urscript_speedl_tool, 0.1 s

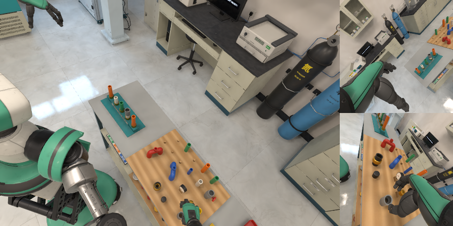R 217 1014 109, 0 100 1, 2 -1 100, 46, tips 15 16 124, 24 77 125, 6 77 125, -10 40 66, -21 39 60. L -474 546 795, 0 100 0, -92 0 -38, 96, tips 15 12 123, 21 -106 124, 4 -106 125, -13 -107 122, -28 -104 102. Base. Camera 1111, 12 82 56, 99 -15 0

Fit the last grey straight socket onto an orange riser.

speedl(in_tool([-0.004, -0.009, 0.036, 0.00, 0.00, 0.00]), a=5) # right
rq_move(132) # right
set_thumb([0.000, 0.000, 0.000]) # right
set_index([0.000, 0.000, 0.000]) # right
set_middle([0.000, 0.000, 0.000]) # right
set_ring([0.000, 0.000, 0.000]) # right
set_little([0.000, 0.000, 0.000]) # right
speedl(in_tool([0.000, 0.000, 0.000, 0.00, 0.00, 0.00]), a=5) # left
rq_move(0) # left
set_thumb([0.000, 0.000, 0.000]) # left
set_index([0.000, 0.000, 0.000]) # left
set_middle([0.000, 0.000, 0.000]) # left
set_ring([0.000, 0.000, 0.000]) # left
set_little([0.000, 0.000, 0.000]) # left
set_base([0.000, 0.000, 0.00])
